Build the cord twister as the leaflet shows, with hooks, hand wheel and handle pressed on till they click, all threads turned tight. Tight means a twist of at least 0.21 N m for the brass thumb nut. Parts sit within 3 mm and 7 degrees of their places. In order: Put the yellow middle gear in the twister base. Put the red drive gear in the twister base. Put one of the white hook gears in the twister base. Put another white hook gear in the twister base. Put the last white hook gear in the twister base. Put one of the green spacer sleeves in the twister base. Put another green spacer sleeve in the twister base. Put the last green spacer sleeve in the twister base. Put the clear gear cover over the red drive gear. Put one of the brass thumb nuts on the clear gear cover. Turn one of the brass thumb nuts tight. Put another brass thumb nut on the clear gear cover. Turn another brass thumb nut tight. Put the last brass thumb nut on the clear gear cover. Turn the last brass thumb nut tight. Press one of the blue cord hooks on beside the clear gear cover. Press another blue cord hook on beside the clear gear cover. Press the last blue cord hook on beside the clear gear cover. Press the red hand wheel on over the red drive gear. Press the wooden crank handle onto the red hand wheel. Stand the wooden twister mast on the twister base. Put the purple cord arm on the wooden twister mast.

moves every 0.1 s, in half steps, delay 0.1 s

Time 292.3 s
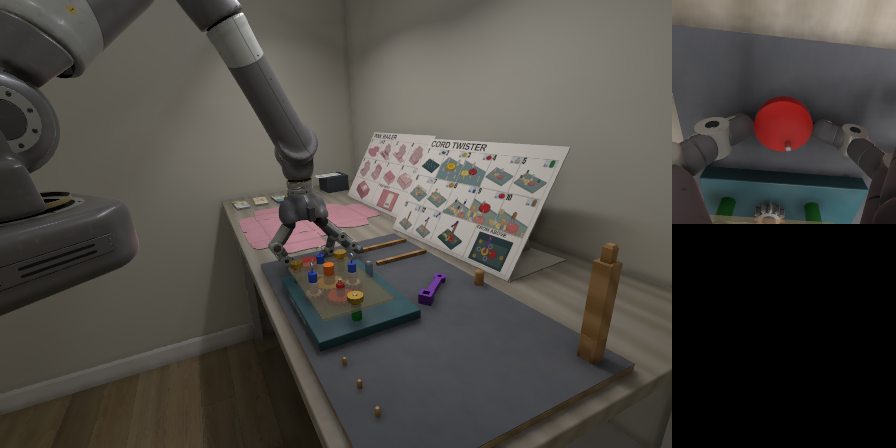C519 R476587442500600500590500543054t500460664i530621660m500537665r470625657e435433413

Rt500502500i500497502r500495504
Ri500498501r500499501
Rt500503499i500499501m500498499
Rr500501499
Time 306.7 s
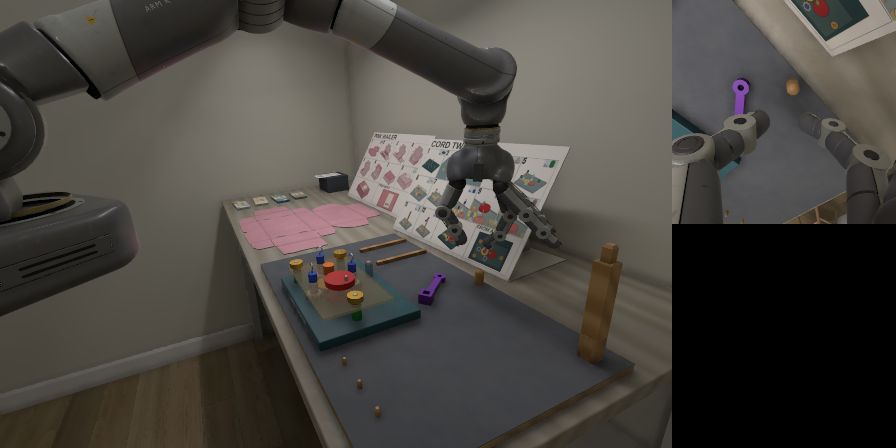C519 R563564404499600500591501459027t500474675i530625657m500524678r470625657e473454396

R513530502
R511526501502502499500
R507522502502502499500
R502518501
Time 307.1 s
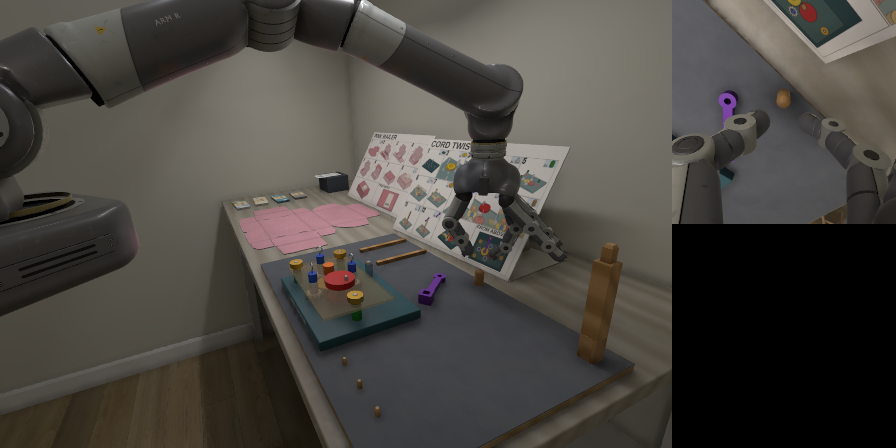C519 R566570405500600500590501456027t500474675i530625657m500524678r470625657e476461396

R500514500
R500512500
R500512500
hold
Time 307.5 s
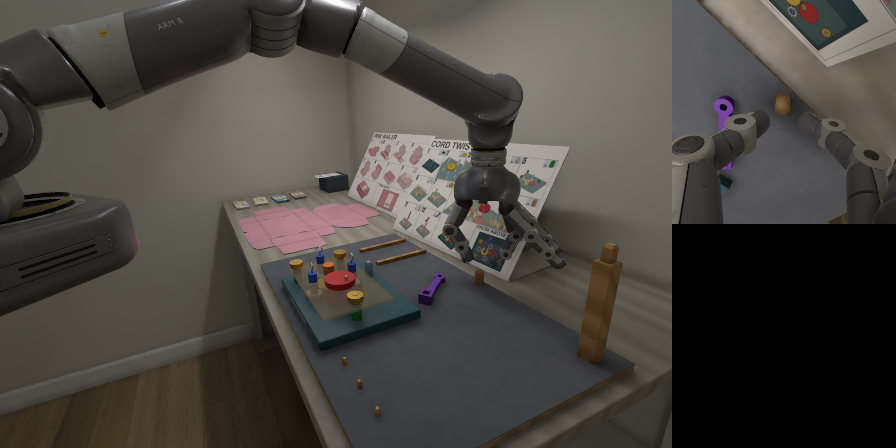C519 R567574405500600501590501456027t500474675i530625657m500524678r470625657e477463396

R500502500
hold
hold
R500508500
R500518500
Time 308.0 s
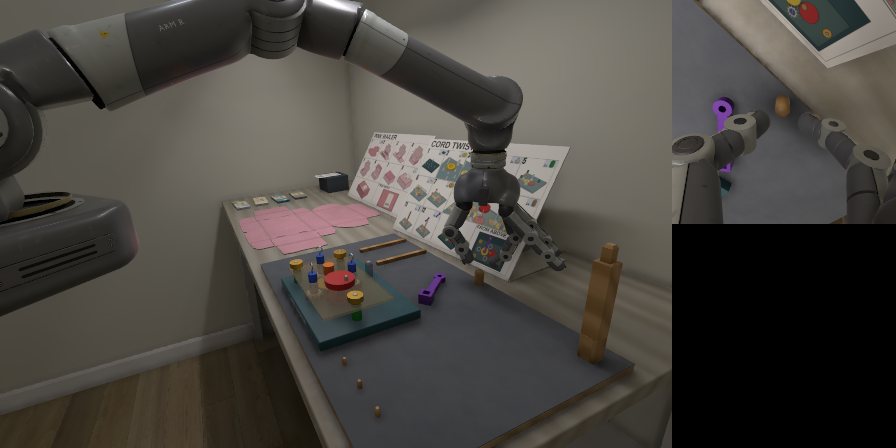C519 R567574405500600501590500456027t500474675i530625657m500524678r470625657e477464396

R500532500498502499500
R500536500t500503501m500495500
R501532502500500500500t500509501
R500522500t500506500m500495500
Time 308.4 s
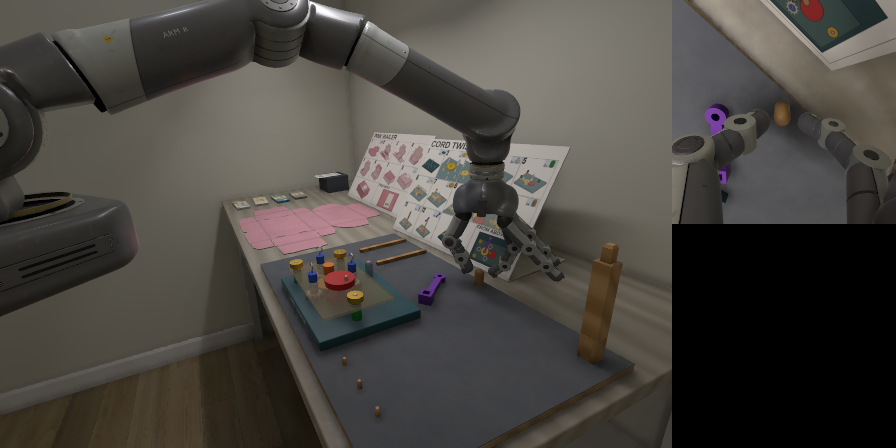C519 R567580405500600499589500455026t500474676i530625657m500524678r470625657e478467397

R499512498t500506500m500495500
Rt500501500m500498500
Rt500504499i500498502m500495498r500499501
Rt500506497i500493506m500491496r500495505
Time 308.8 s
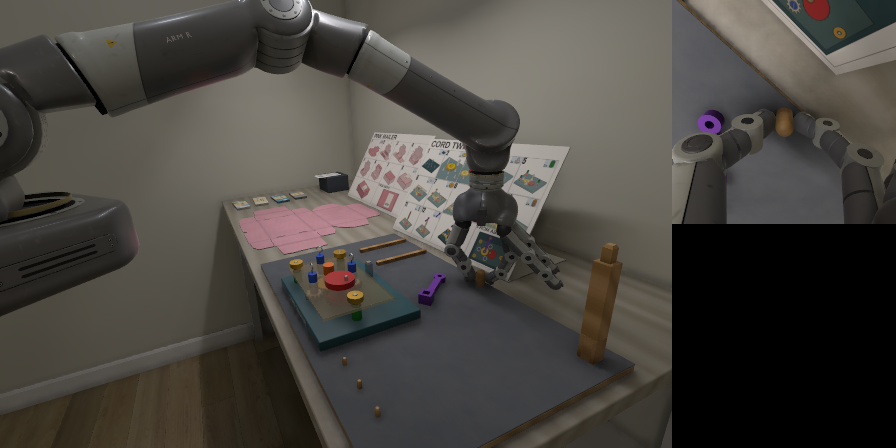C519 R567583405500600500589500455015t500480676i530625657m500519679r470625657e479469397

R501498502r500491508
R500492500t500507498i500493506m500491497r500491507
R498484499i500492506r500492506
R491472498i500492506r500492506
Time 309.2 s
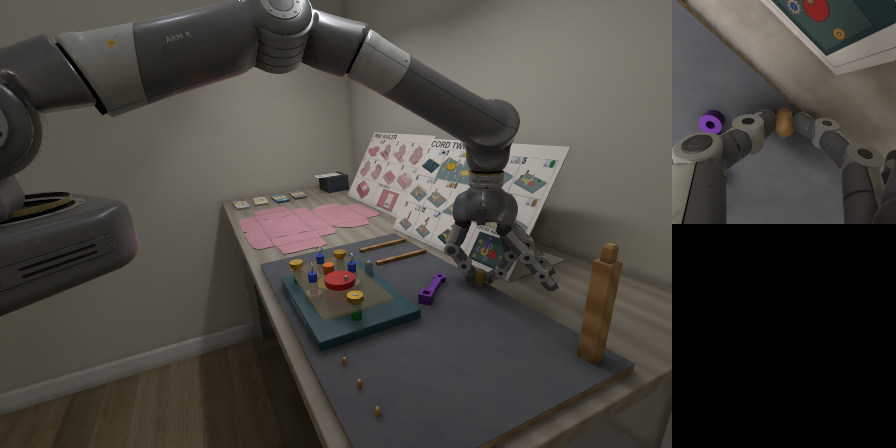C519 R567583405500600500589500455013t500481675i530618662m500518678r470617663e479469397

R480464495t500506498i500492506r500492505
R453462489500502500500i500492505r500492505
R428462483
R410466476500502500500i500497502r500493504
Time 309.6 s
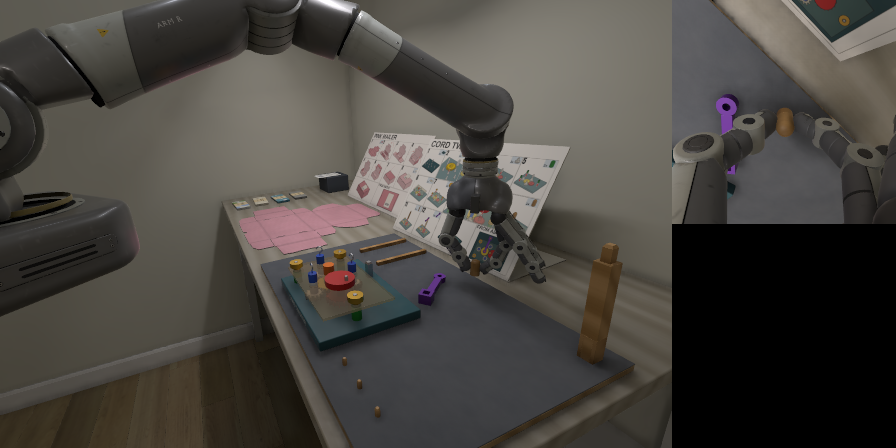C519 R561576404500600500589500455013t500482676i530609670m500518678r470607670e474459398

R401474475i500496502e439420512
R398476473499504502500e438428508
R397476476499504502500i500498501r500496502
R397476474499504502500i500497501
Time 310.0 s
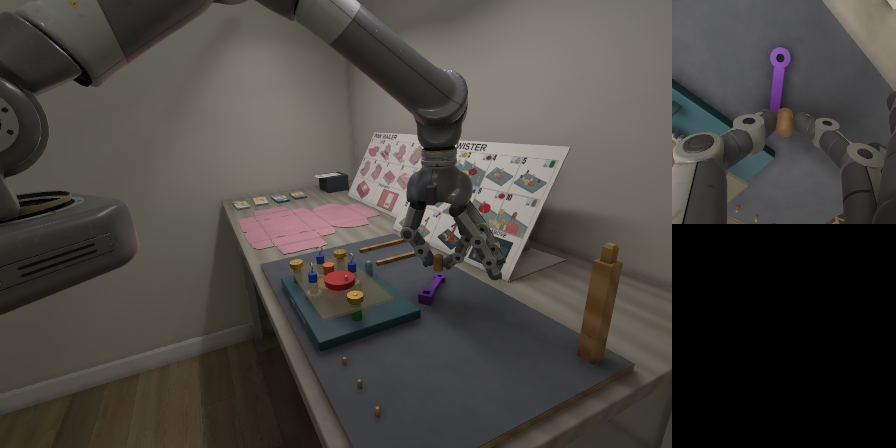C519 R540570398501600500588499453013t500482676i530603673m500518678r470601674e461441399

R397474474
R398476473499502502500
R401476475499504502500i500496502r500498501
R412478478
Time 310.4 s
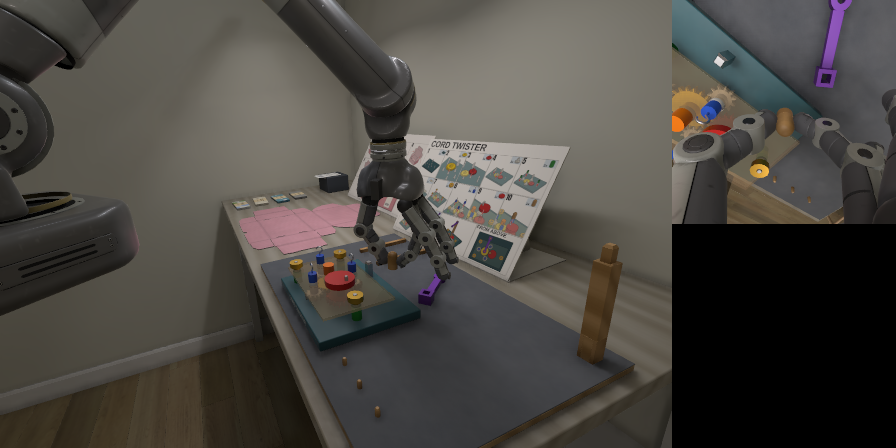C519 R518564392501600500587499451013t500482676i530600674m500518678r470598675e447426395

R426482482i500496502
R446488487499502502500
R466492491
R484496496
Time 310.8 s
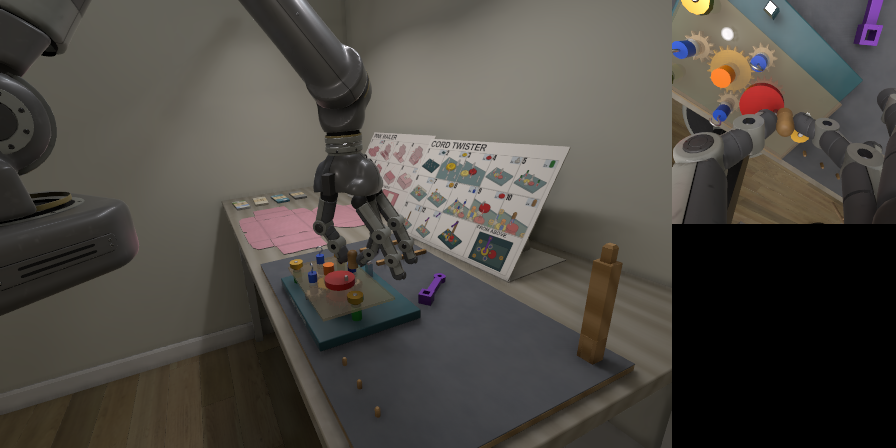C519 R501560387500600500586500449013t500482676i530596676m500518678r470597676e436416390

hold
R500500500
hold
R500502500
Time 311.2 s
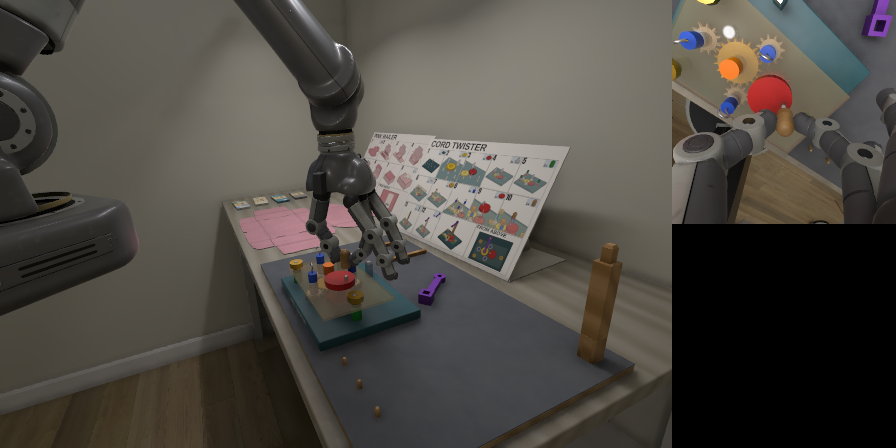C519 R499560387500600500586500449013t500482676i530595676m500518678r470597676e435416390

R500508500
R501516502499500498500
R501518502
R499516502498500499500
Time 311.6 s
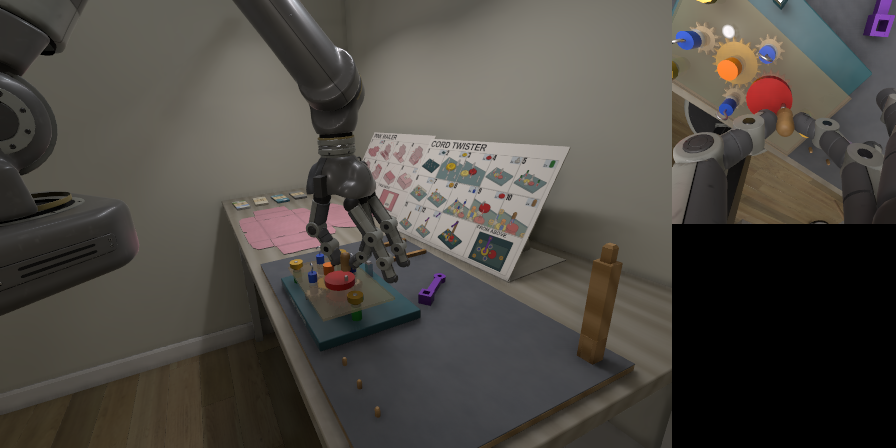C519 R499562387500600499586500449013t500482676i530595676m500518678r470597676e436416391

R498514501
R501512502500500500500
R500512500
R500512500
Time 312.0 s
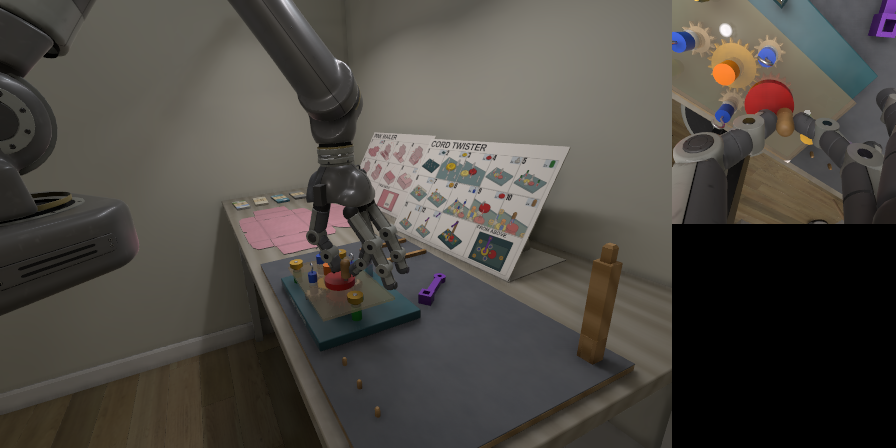C519 R499565387500600498586499449013t500482676i530595676m500518678r470597676e437418392

hold
hold
hold
R504500505t500506498m500489496
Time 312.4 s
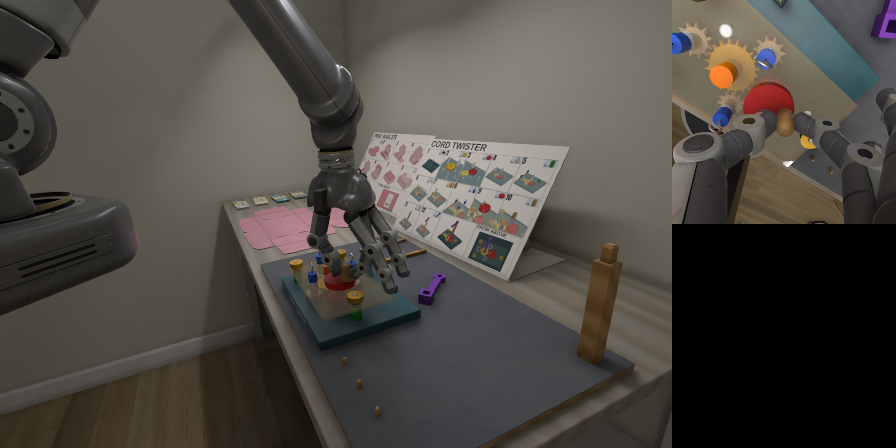C519 R499566387501600499586499449013t500482676i530595676m500518678r470597676e438419393

R507500510t500509497m500485495
R506500515m500485494
R504502515
R501502516i500499500r500499500
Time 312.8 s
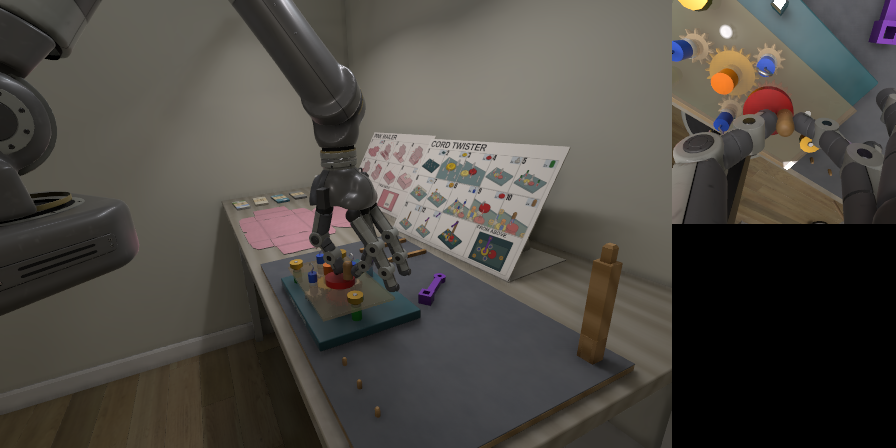C519 R500566389500600499586499449012t500482676i530595676m500518678r470597676e438420394

R498500515
R494500516r500499500
R492502517
R489500514
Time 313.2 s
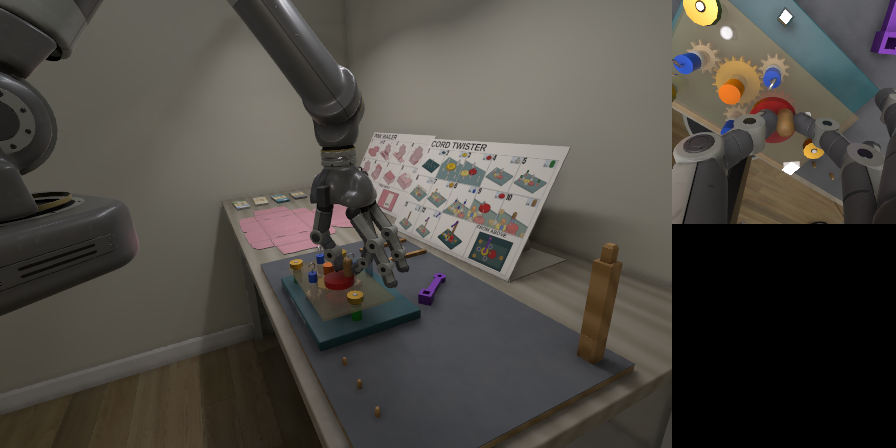C519 R500566393501600499586499449012t500482676i530594676m500518678r470596676e437420395

R486500510
R485500506
R485502504
R484502501
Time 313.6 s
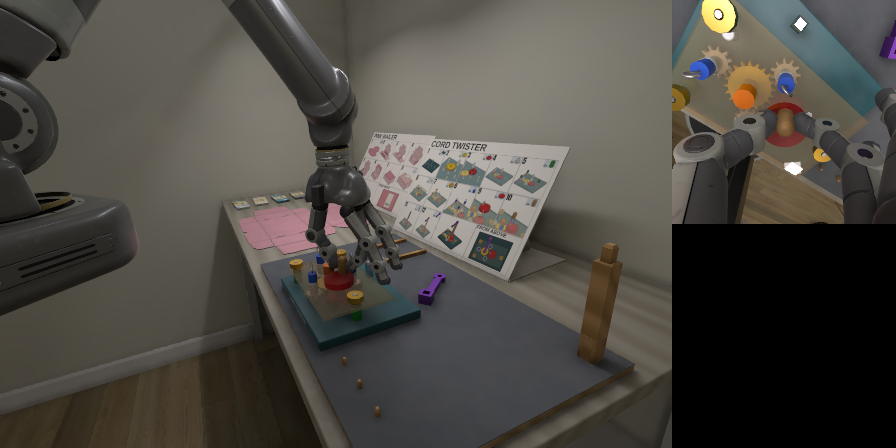C519 R497566395501600499586499449012t500482676i530594676m500518678r470595676e435419396

R485500498
R491500498
hold
hold
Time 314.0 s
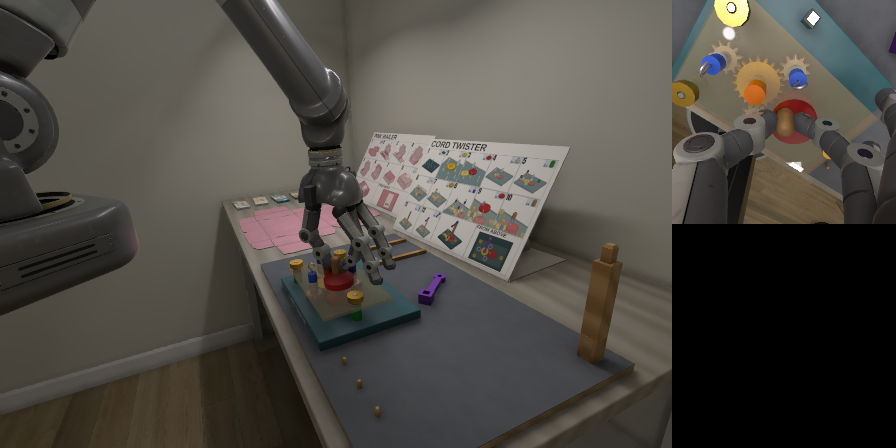C519 R494566395501600499586499449012t500482676i530594676m500518678r470595676e434418395

R498500499
hold
hold
hold
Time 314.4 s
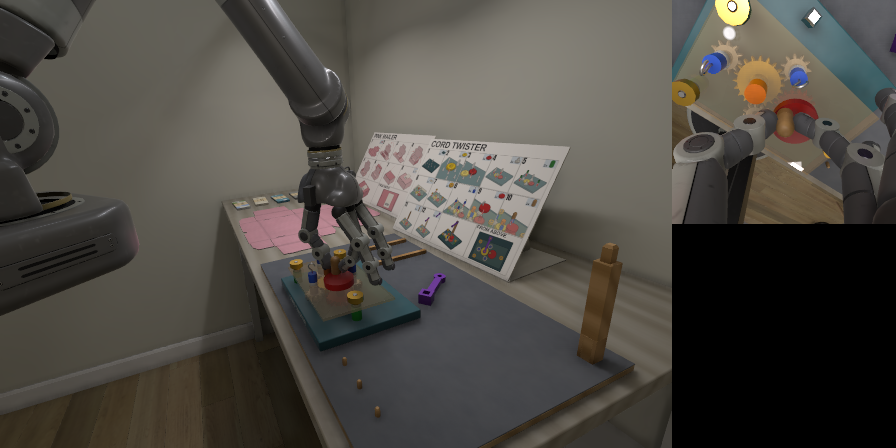C519 R494566395501600499586499449012t500482676i530594676m500518678r470595676e434418395

hold
R502502499
R504502501t500517492i500505498m500472487r500504498
R504500501t500529484i500506497m500456474r500505498
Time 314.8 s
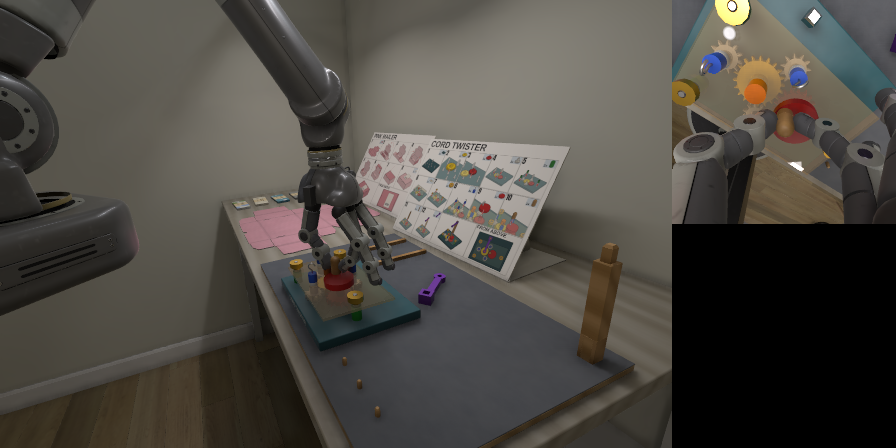C519 R494566395501600499586499449012t500482676i530594676m500518678r470595676e434418395

Rt500536479i500503499m500448464r500502499
R500502500i500499500m500448464r500499500
R500504500t500534480i500497501r500497501
R500506500i500497501r500497501
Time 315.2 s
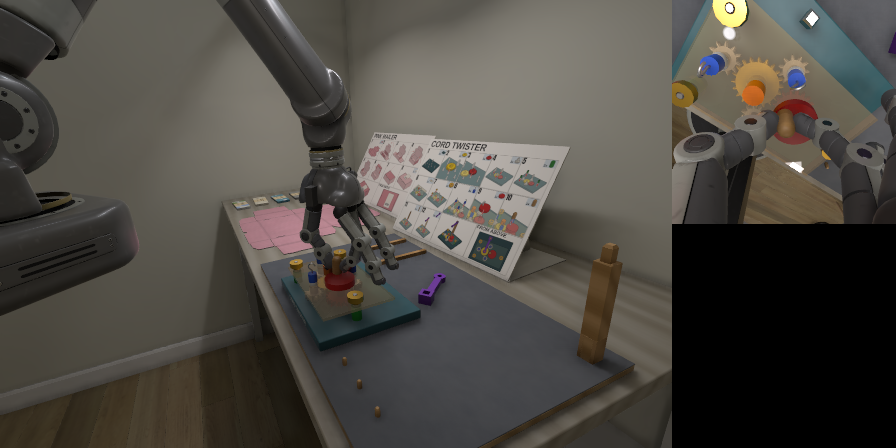C519 R495567395501600499586499449010t500484675i530599675m500517677r470598675e434419396

R500508500i500498501
R499510498
R499514498
R499516498
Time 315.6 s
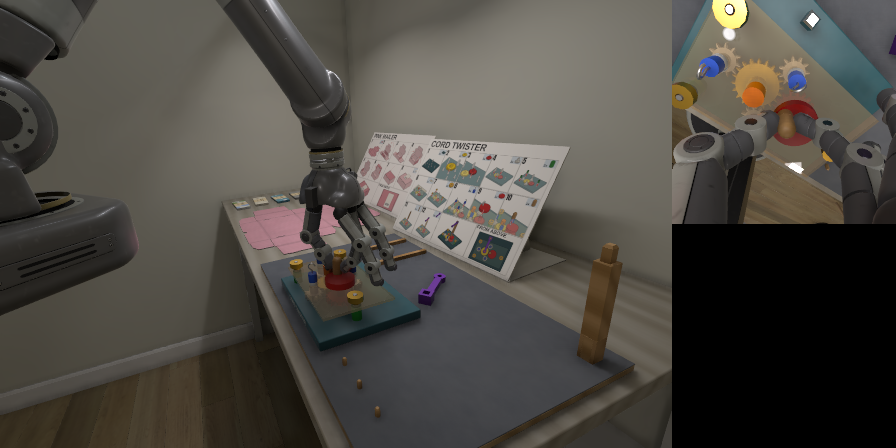C519 R495567395501600499586499449010t500484674i530595676m500518677r470595676e435419396

R499518498
R499520498
R499522496
R499524496
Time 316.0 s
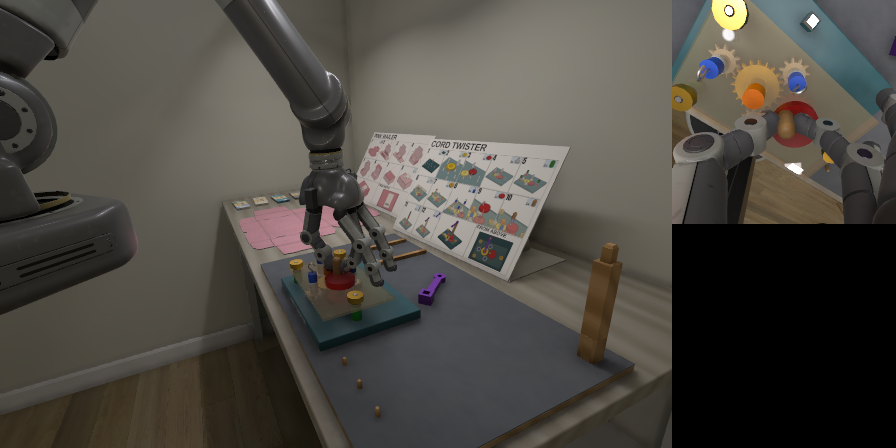C519 R495567396501600499586498449010t500484674i530595676m500517677r470595676e435419396

R499526496
R499528496
R498528494
hold
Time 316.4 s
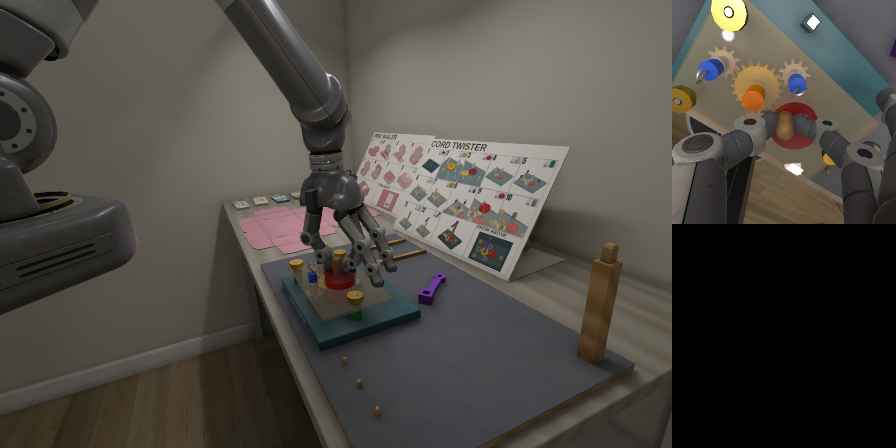C519 R495568396501600499586498449009t500484674i530595676m500516676r470595676e435420396

Rm500450467r500499501
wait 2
R498518494
R498512494
R498508494
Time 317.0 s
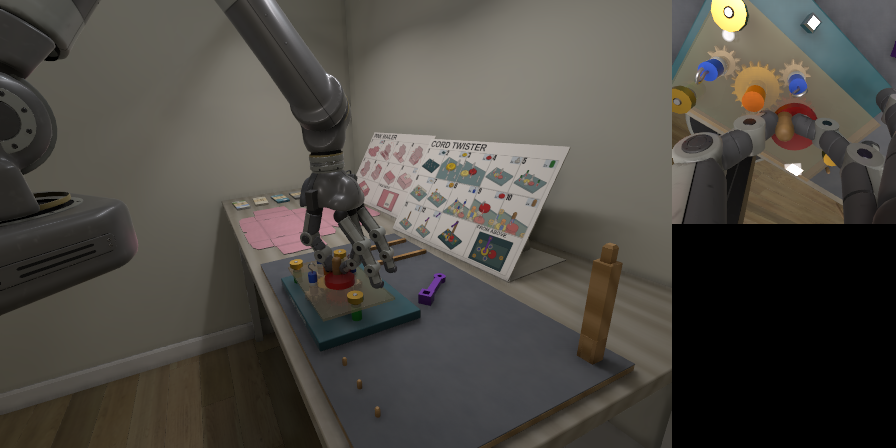C519 R495568396501600499586498449009t500483674i530595676m500516675r470595676e435420396

R498504494t500527487m500460478
R499502496t500510496m500485494
Rt500499500m500499500
Rt500498500m500501500
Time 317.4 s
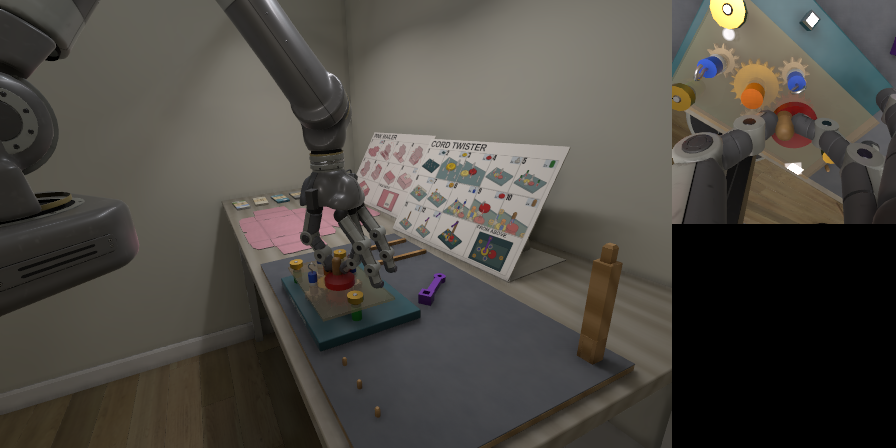C519 R495568395501600499586499449010t500483675i530595676m500517676r470594677e435419396

Rt500497500m500502500
Rt500497500m500502500
hold
Rm500502500
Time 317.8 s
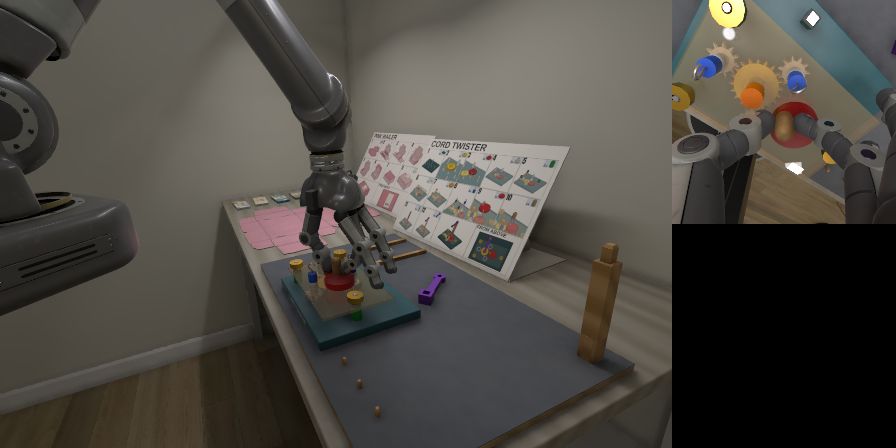C519 R495568395501600499586499449017t500479675i530595676m500519676r470594677e435420396

hold
Rm500502500
hold
R500492500
R499484498
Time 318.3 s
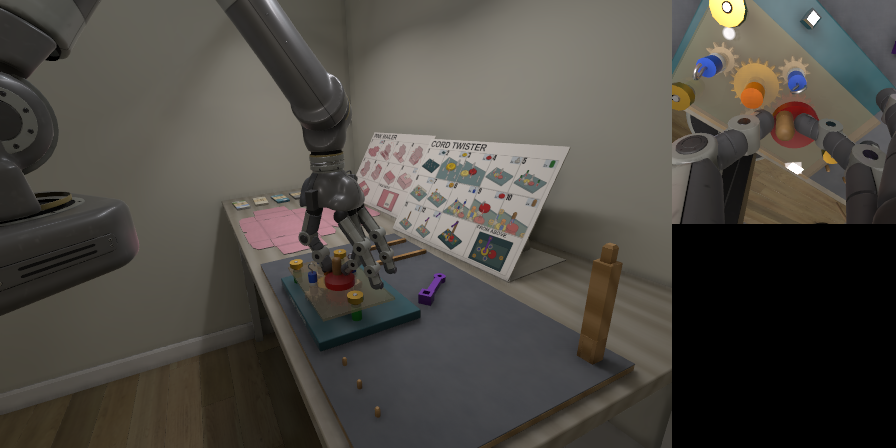C519 R495568395501600499586499449019t500478675i530595676m500520676r470594677e435420396

R499480498t500498500i500512494m500501501r500513493
R502478499502500501500t500497500i500520489m500502501r500517491
R502478499t500496501i500520488r500517490
R501478498t500502501i500519486m500499501r500520485
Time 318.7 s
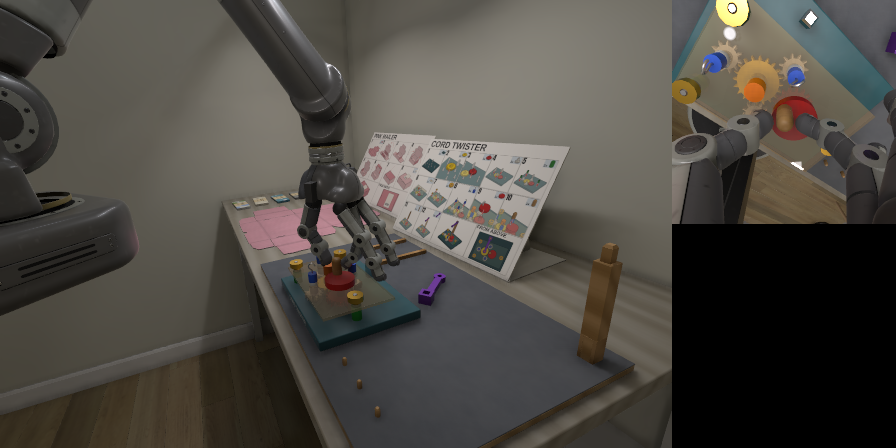C519 R495564395500600499586499449022t500477675i530605671m500522677r470604672e433417394

R499478498m500498501
R500482500m500497501
Rt500505500m500496500
Rt500505500m500495500
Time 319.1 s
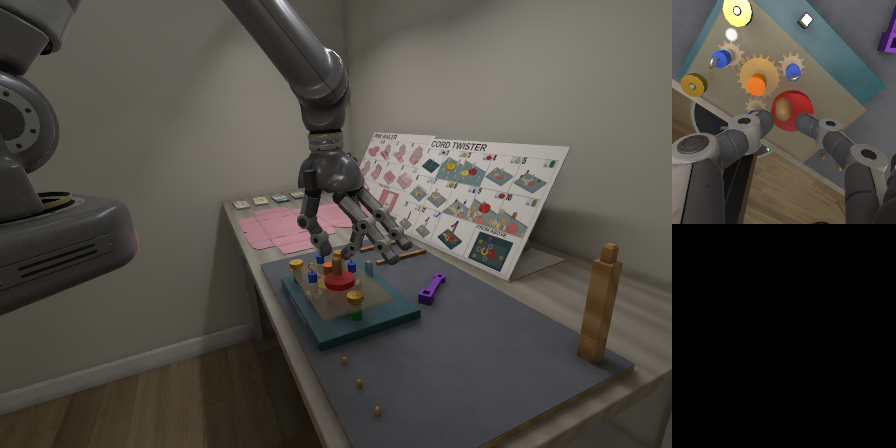C519 R495559394500600500586500449020t500478676i530623658m500521678r470623658e431415392

Rt500505500i500501499m500495500
Rt500505500m500495500
R500502500t500505500m500495500
Rt500505500m500495500
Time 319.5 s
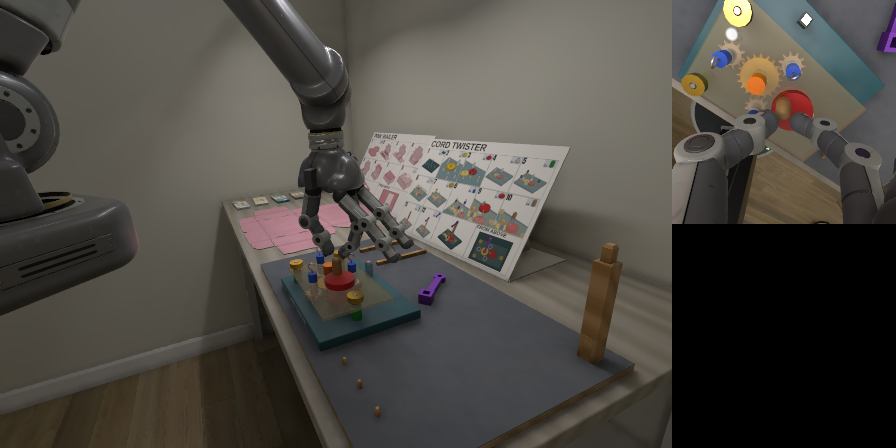C519 R495559394500600500586500449009t500483676i530624657m500515678r470624657e431415392

R500502500t500505500m500495500
R500502500t500505500m500495500
R500506500t500501500m500499500
R500508500t500509496i500497503m500485493r500498502
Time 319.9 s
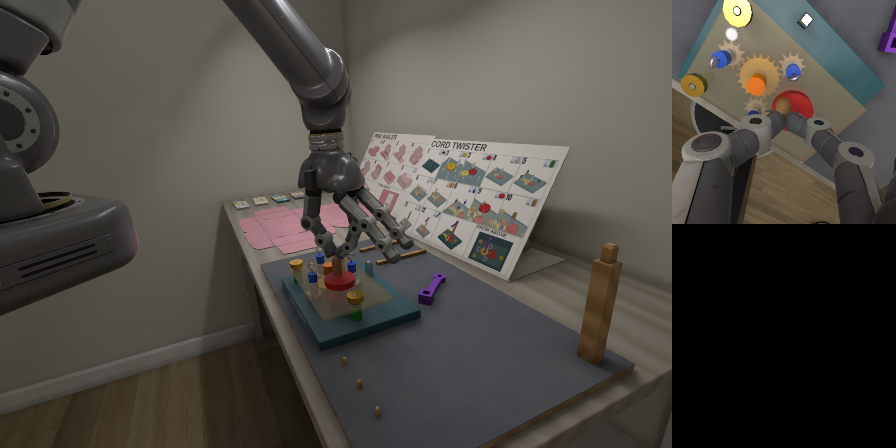C519 R495560395500600500586500449000t500488676i530625657m500510678r470624657e431415392

R500510500t500522488i500494505m500466480r500496504
R500512500t500533479i500493506m500452464r500493505
R499514498t500535477i500492506m500450460r500492506
R499518498i500492506m500450461r500492506
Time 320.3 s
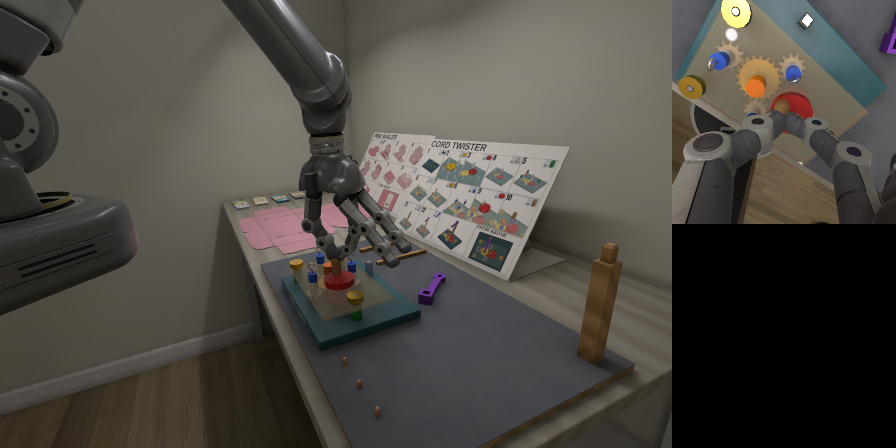C519 R495561395500600500586500449000t500490675i530620661m500508677r470620660e432416393

R499522498i500492506r500492505
R499526496i500492505r500492505
R499528496i500492505r500492505
Ri500492505r500494504
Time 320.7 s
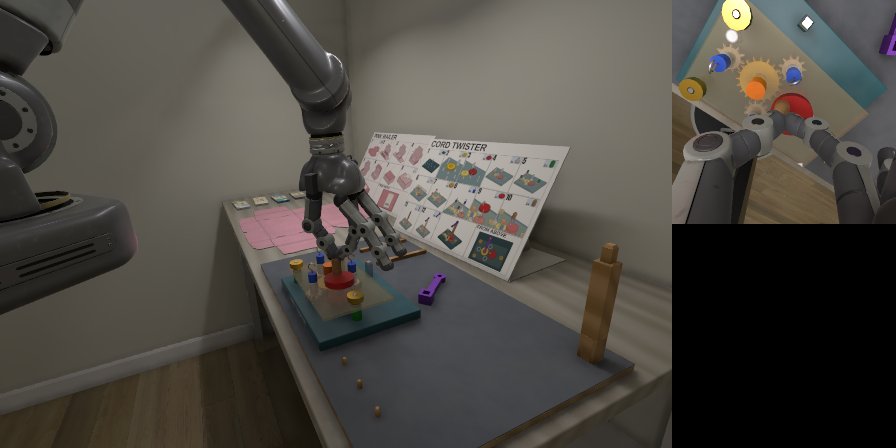C519 R495561395500600501586500449000t500490675i530610668m500508677r470610667e432416393

R498528494i500492505r500494504
Ri500492504r500494504
Ri500494503r500493504
R498528494498500501500i500495502r500493504
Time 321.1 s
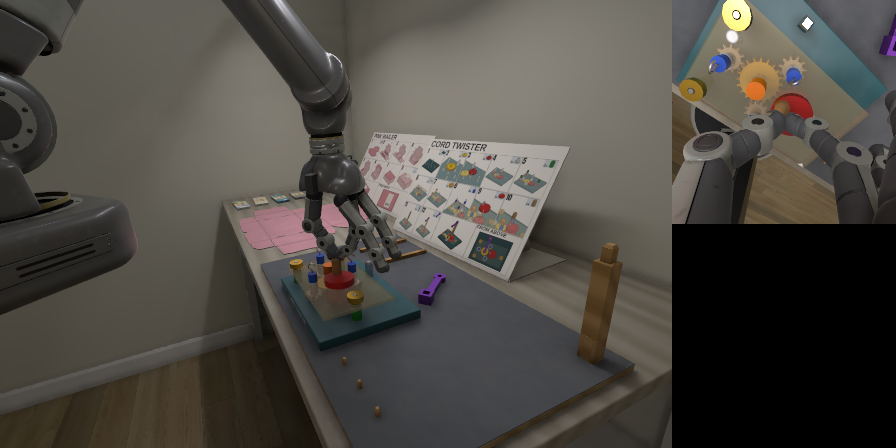C519 R495561395500600501586500449000t500490675i530601674m500508677r470603672e432416392

Ri500496502r500494503
R498530494
hold
R498532494
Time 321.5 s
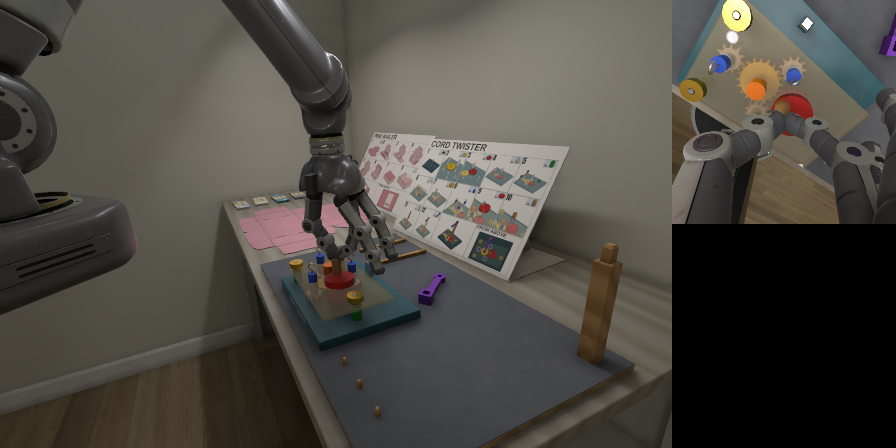C519 R495561395500600501586500449000t500490675i530595676m500508677r470595676e432416392

R498534494
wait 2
R498526494t500531481m500455468r500499500
R498518492t500527485i500499500m500460474
R498510494t500525487m500464478
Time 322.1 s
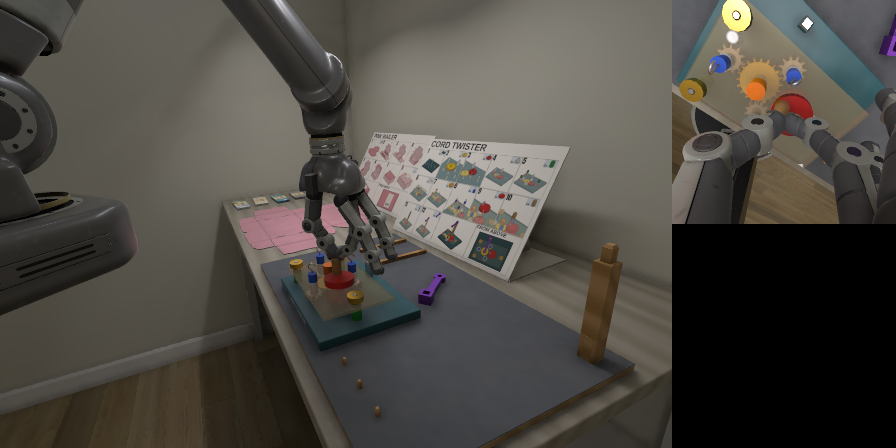C519 R495561395500600501586500449000t500490675i530595676m500508677r470594676e432416392

R498502494t500523488m500466480
R499490496t500521489i500501500m500468481
R503478497t500520490m500469482
R520466490500504500500t500519491m500471484
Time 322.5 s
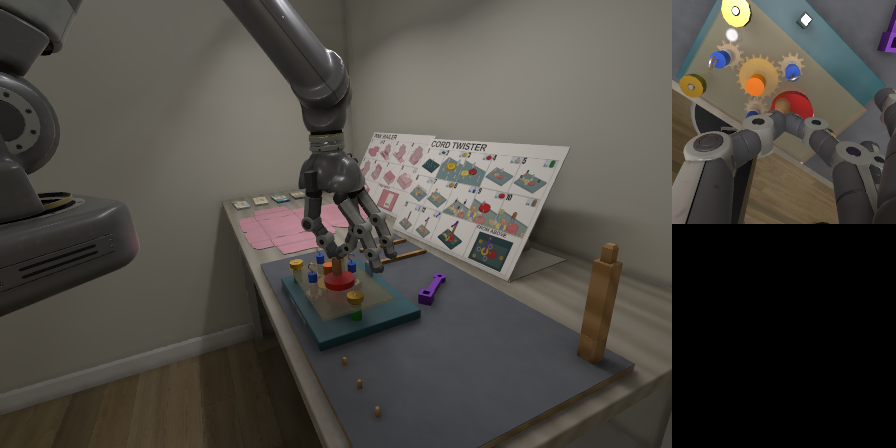C519 R495559394500600500586500449000t500491675i530594676m500507677r470594676e431415392

R540460480500508500500t500518491
R565466466500514500500m500472484
R583476455500518500500t500517492m500473485r500501500
R594482450500518500500t500509495i500508496m500483491r500508496e555530509
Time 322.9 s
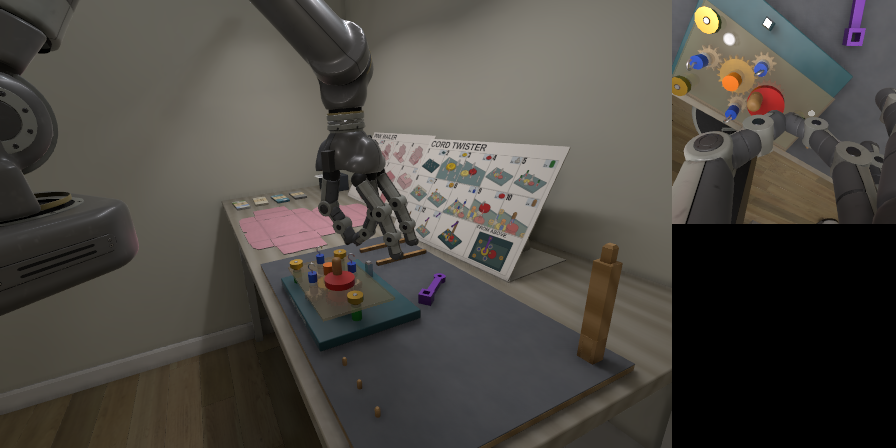C519 R506552389500600500582500442000t500491675i530595677m500508677r470594676e432414389

R596482449500518500500t500492499i500520488m500504498r500517491
R596482451500520500500t500480501i500521487m500519501r500522487
R596482449500520500500t500480501i500516489m500521501r500518489
R596484449499520498500i500513490m500517502r500514490
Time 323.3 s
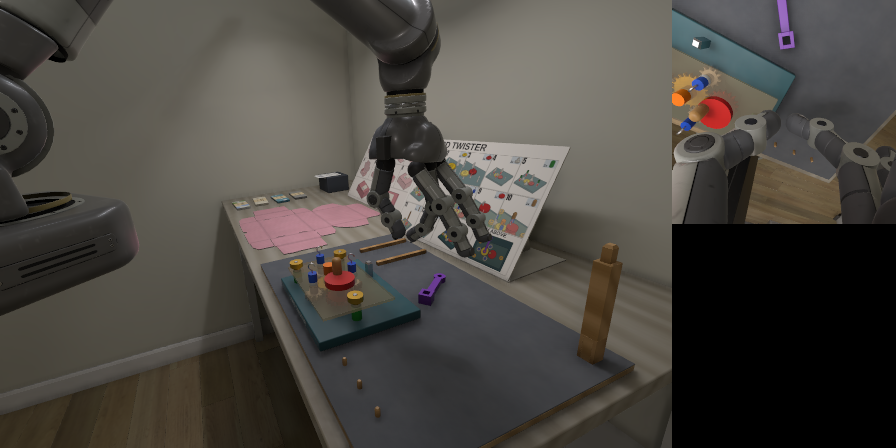C519 R527547378499600500572501431013t500480675i530613666m500517677r470613666e445421390

R596484449499520498500i500509493r500509493
R594482450499520498500t500497500i500507495m500502500
R594482450499520498500
R596482449501518498500
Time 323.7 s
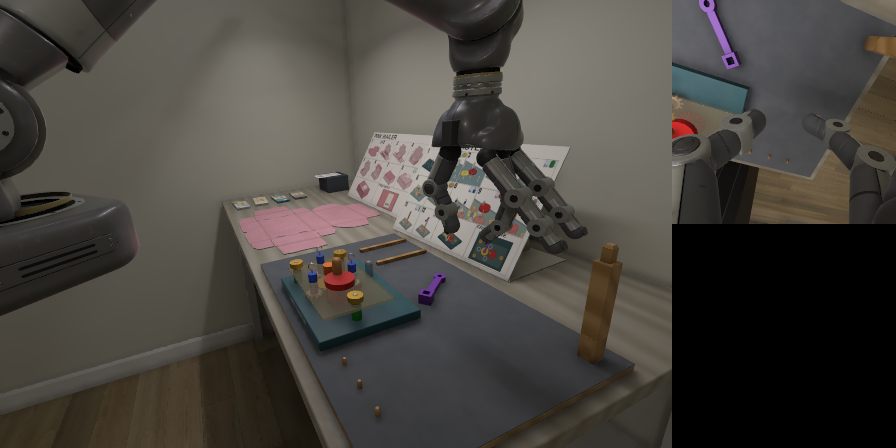C519 R549543367499600500561500420035t500470676i530625657m500528678r470624658e460431388

R596482449501518498500
R594482450499520498500
R592484452499520498500
R583486457501516498500
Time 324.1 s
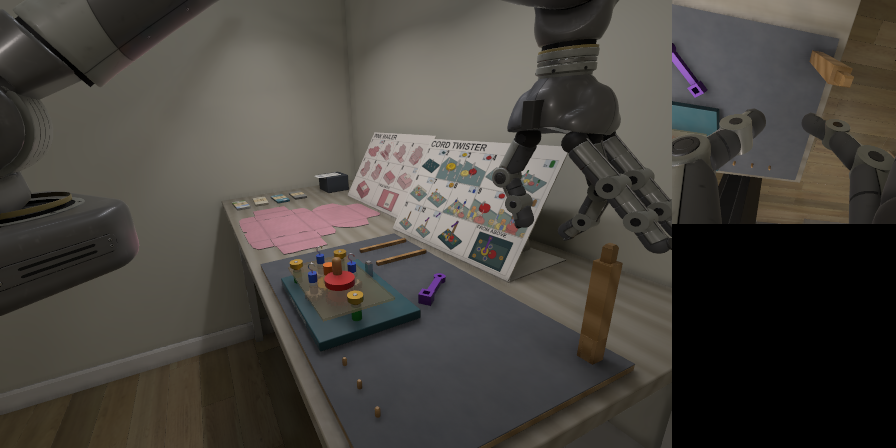C519 R570539356499600500548500412035t500470676i530623658m500528678r470625657e475444380

R568490463501514498500
R547500476499510498500
R526510488499504498500
R512510497
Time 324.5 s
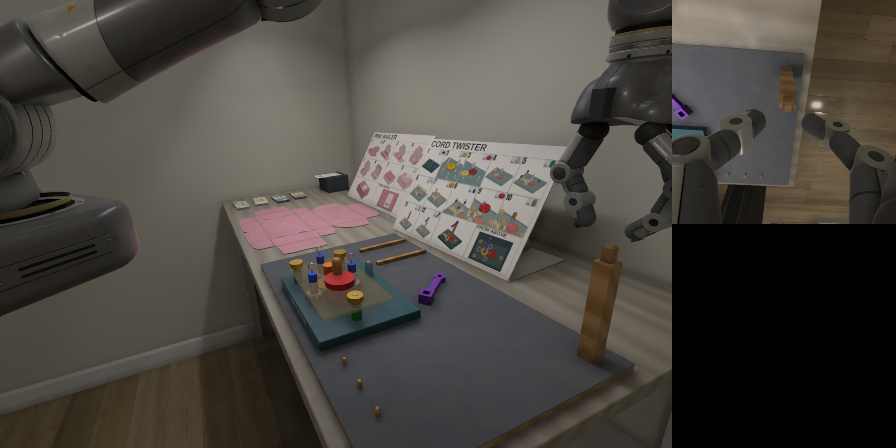C519 R583538349499600500540500408035t500470676i530623658m500528678r470625657e486457369

hold
hold
hold
R500512500500502500500
